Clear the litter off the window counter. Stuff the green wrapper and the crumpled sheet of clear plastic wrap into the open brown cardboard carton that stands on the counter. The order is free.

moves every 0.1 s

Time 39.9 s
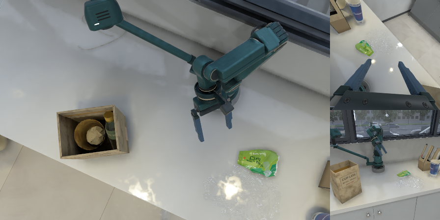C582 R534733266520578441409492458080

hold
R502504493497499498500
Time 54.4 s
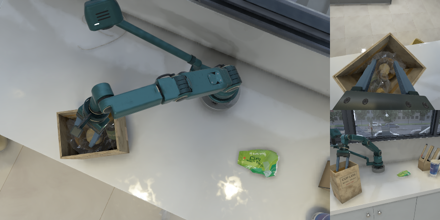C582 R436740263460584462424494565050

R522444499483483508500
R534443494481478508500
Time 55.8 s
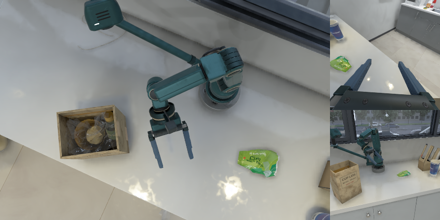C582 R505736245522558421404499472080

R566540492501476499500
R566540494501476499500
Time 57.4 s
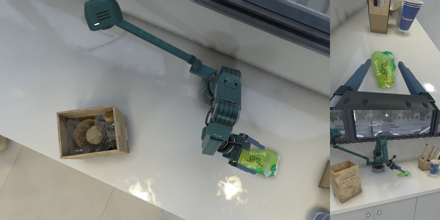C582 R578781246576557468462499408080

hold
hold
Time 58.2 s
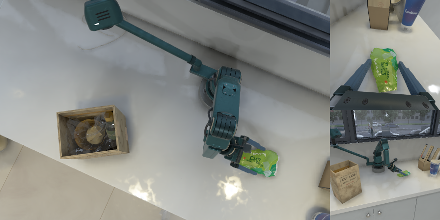C582 R581789245576557470463500407080

R502514500
R500509500
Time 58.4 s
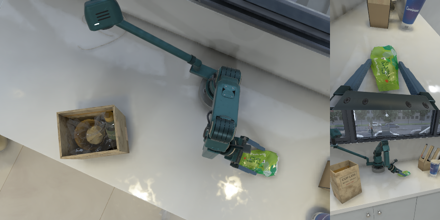C582 R581792245576557469463500407080

R500506500500500500490
R499503500500500500490
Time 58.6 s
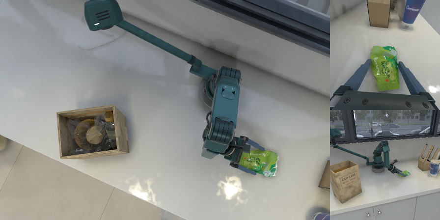C582 R581792245576557469463500407080

R498502501500500500490
R497502502500500501490
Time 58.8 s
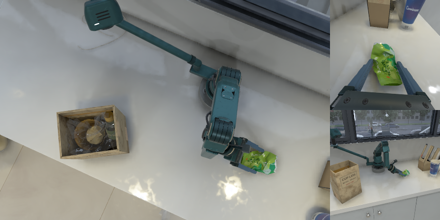C582 R581792245576557469463500407070

R496502502500500501490
R496502502501500501490
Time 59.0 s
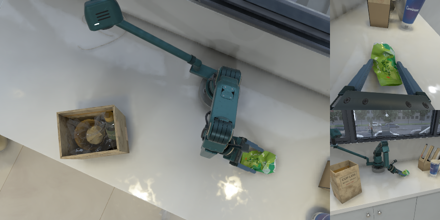C582 R580792246576557469463500407070

R496502501
R497501501
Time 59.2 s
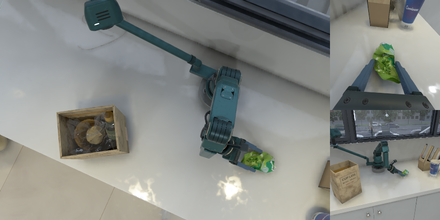C582 R579792246576557469463500407060

R498499501500501501490
R497494500500502501490
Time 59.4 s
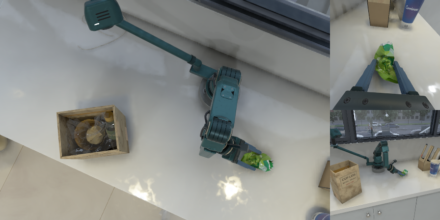C582 R579792246576557469462500407050

R494486499501504501490
R488474498501508500490
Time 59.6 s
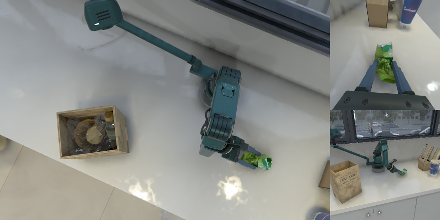C582 R578789246575558467460500408040

R481464498501513500490
R474459498500516500490
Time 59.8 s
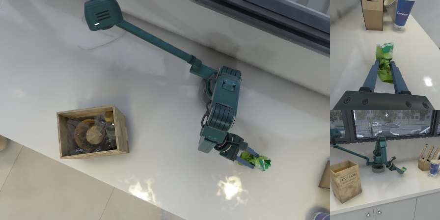C582 R574782245572558461452500412031

R470459498500517500490
R471467498500515500490
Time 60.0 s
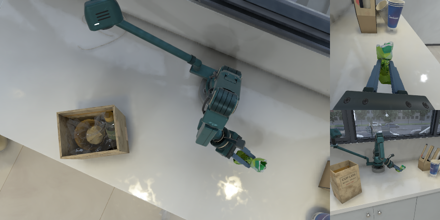C582 R569775245567558454443500418022

R476476499500512500490
R485487499500507500490
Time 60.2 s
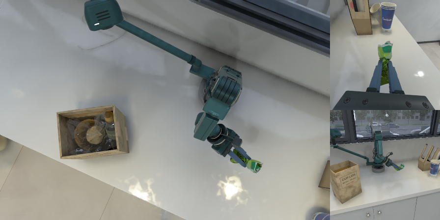C582 R565771245564558449438500422013

R493495500500503499493
R498499500500501499494
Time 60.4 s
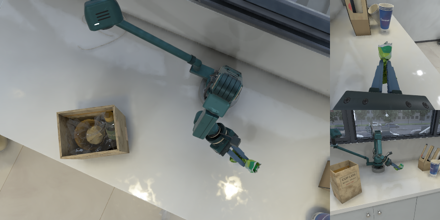C582 R564771244563558448437500423008

hold
hold
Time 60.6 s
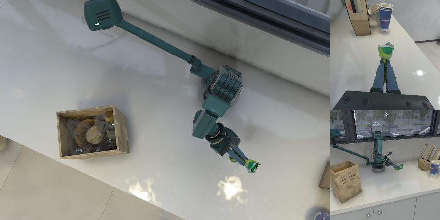C582 R564771244563558448436501423005

hold
hold
hold
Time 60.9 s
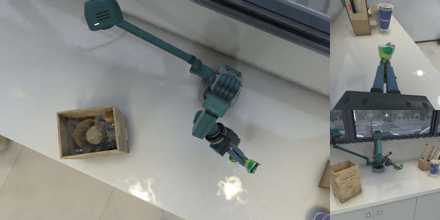C582 R564771244563558448436501423005

R488492499500505501500
R474483498500510501500
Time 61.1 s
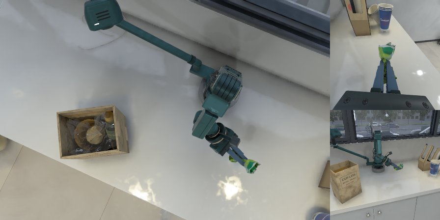C582 R563770244562558447435501424005

R458472498500517501500
R448467499500520500495
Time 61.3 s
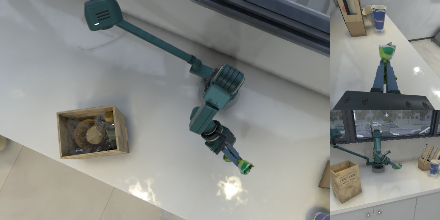C582 R556766244557558442429500430005

R442463500499523501500
R439462501499523501500
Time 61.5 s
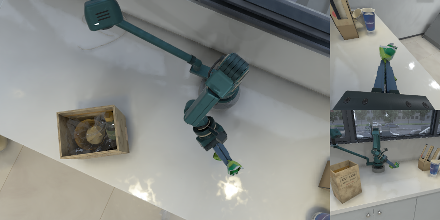C582 R546759244549558435420500440002

R439462503500523501500
R439461504500522501500
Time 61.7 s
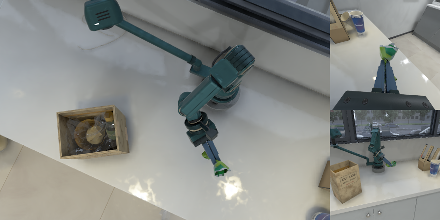C582 R535753244539558428412499452002

R439461506500522501500
R439460508500522501500
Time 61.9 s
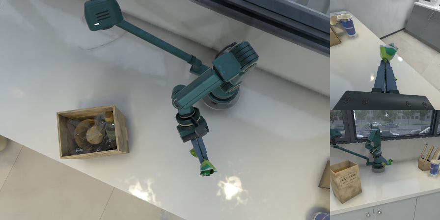C582 R525746245529558424407499463002

R439460510500523501500
R439460511500523501500
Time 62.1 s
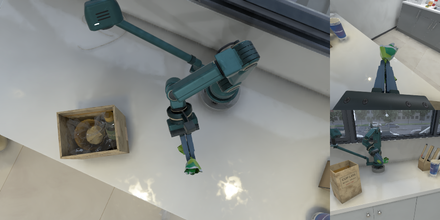C582 R514739246518559421403498476002

R439462513500522501500
R439463515501522501500
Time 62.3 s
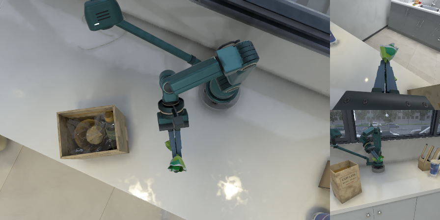C582 R503732248507559420401498489002

R438466517502522501500
R436468519502523501500
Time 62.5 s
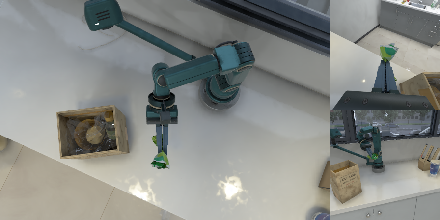C582 R493726251497560420400498502002

R434473520503523501500
R433477522505523502500
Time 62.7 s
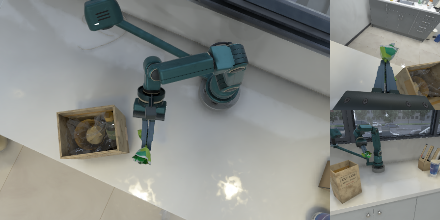C582 R481721255486562422401497516002

R432485523507523502500
R431494524509523502500
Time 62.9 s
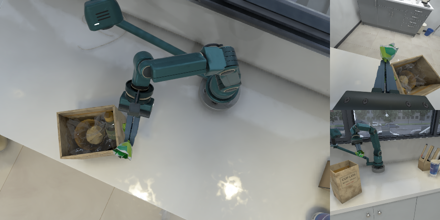C582 R470717258475565428404495528002

R433507523511523501500
R438519520512521500500
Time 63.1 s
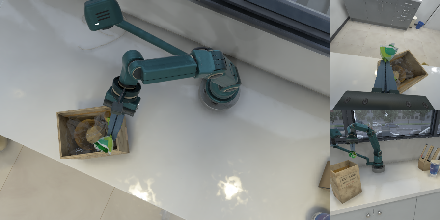C582 R458718263466569436409493541002

R451530514512517498500
R464536509511513497500
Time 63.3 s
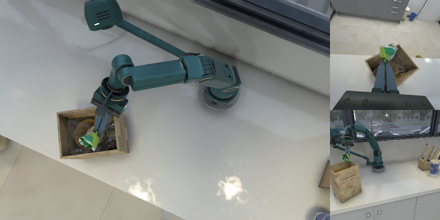C582 R448722265460574445414490550002

R476541504511509496500
R485544501510506496500
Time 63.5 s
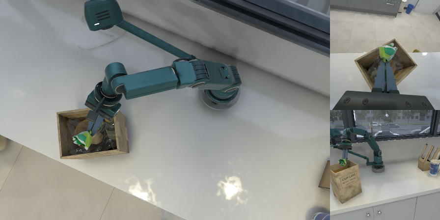C582 R443729266458578453417489555002

R492546499510504495500
R497544499509503495500
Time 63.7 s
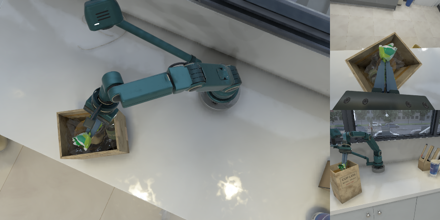C582 R442737266460582459418488556002

R500536499508502495500
R501526499506502496528
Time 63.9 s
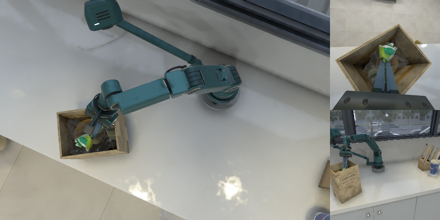C582 R441744266462585464419487557002

R501515499
hold
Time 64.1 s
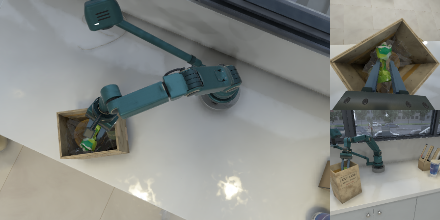C582 R442748266463587466419487557030

hold
hold
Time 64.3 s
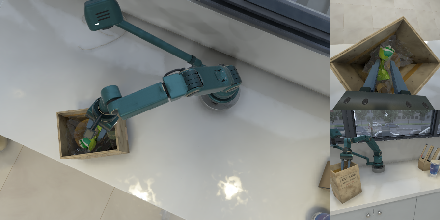C582 R442748266463587467419487557030

hold
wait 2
R501486501498500502500
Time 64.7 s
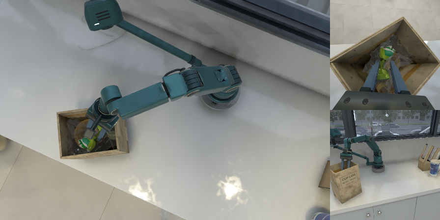C582 R442748266463587467419487557030

R502472502496499505500
R503458503492499508500
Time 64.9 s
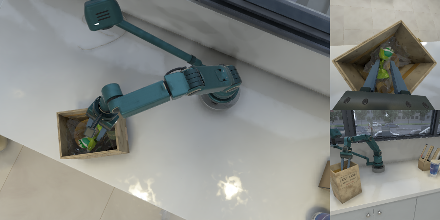C582 R442744266461585465419487557030

R503453503490499510500
R505450503487498512500
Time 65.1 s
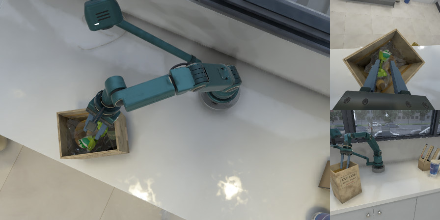C582 R442736267456580460420486558030

R509448505486497514540
R521447508486496514540
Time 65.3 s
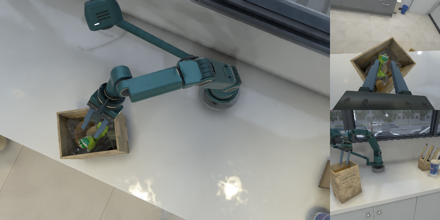C582 R444727268451573452420484558048

R534448512487496513532
R544456514490495511500
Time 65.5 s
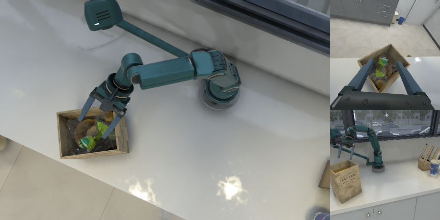C582 R447720269447566447420483557070

R548468515494495507500
R543480513498496504500
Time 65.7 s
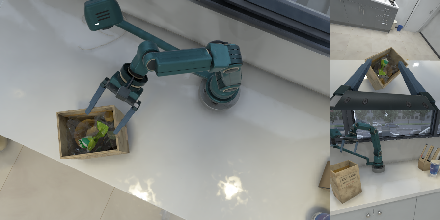C582 R457711272444558441420480556080

R534488510500497502500
R521494506
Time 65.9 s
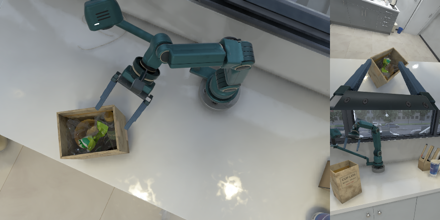C582 R464708275444557439419479555080

hold
hold
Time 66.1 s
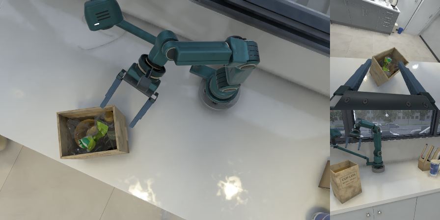C582 R466707275445557439419478554080

hold
hold
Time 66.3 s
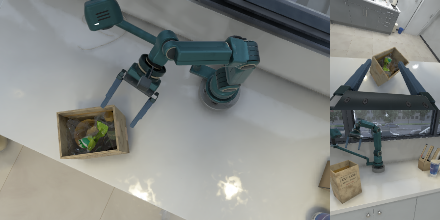C582 R466707275445557439419479554080

hold
hold
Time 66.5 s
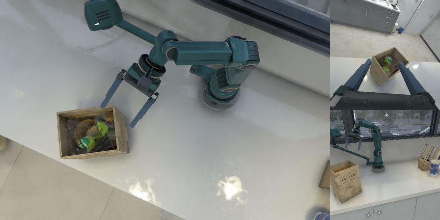C582 R466707275445557439418479554080

hold
hold
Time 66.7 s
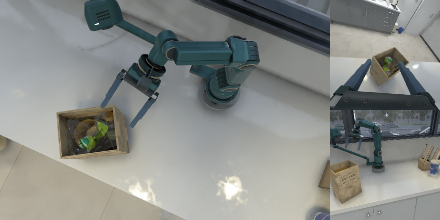C582 R466707275445557439418479554080

hold
hold
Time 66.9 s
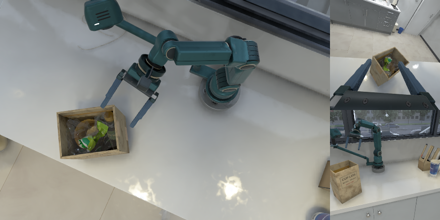C582 R466707275445557439418479554080

done
